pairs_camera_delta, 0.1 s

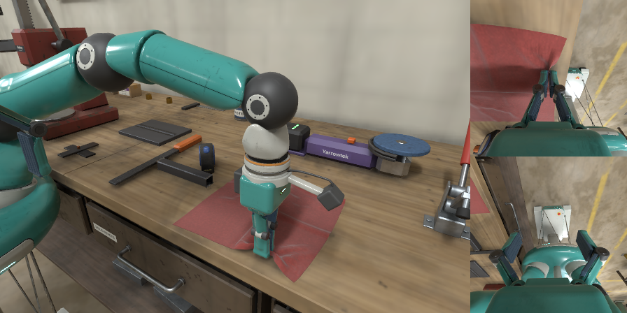R -233 37 256, 1 90 43, -56 36 -75, 96. L 47 142 456, 1 91 41, -55 35 -76, 2. Camera 346, -1 -90 -43

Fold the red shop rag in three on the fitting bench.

R: position x=+0 y=-1 z=+0 rotation rx=-0.1 ry=+0.0 rz=+0.0 | L: position x=+8 y=-34 z=+0 rotation rx=-8.3 ry=-1.4 rz=-0.5 grip=-2
